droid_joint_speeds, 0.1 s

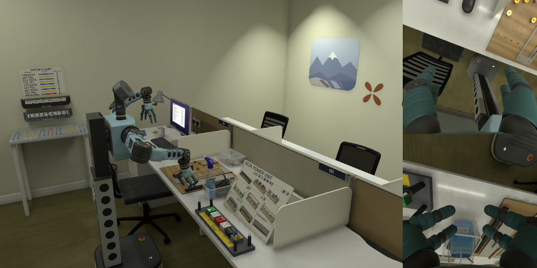R joints 69 103 -88 132 78 -63 -73, 343 -374 862, 17 6 -98, -25 97 1, 41, tips 19 -29 113, 19 29 113, -19 28 113, -19 -29 113. L joints 151 83 -114 126 -61 115 -22, 309 322 1127, 0 1 -100, 34 -94 -1, 112, tips 19 66 131, 19 -66 131, -19 -66 131, -19 66 131. Torso joints 672. Base. Camera -272 -1890 1672, 40 87 -28, 90 -43 -2

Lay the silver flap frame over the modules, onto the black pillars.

[-0.01, -1.04, 0.16, -0.01, -0.24, -0.60, 1.18, 0.63, 0.000, 0.000, 0.000, 0.000, 0.000, 0.000, 0.000, 0.000, 0.000, 0.000, 0.000, 0.000, 0.00, 0.01, 0.00, 0.01, 0.00, 0.01, 0.00, 0.00, 0.000, 0.000, 0.000, 0.000, 0.000, 0.000, 0.000, 0.000, 0.000, 0.000, 0.000, 0.000, 0.000, 0.000, 0.000, 0.00]
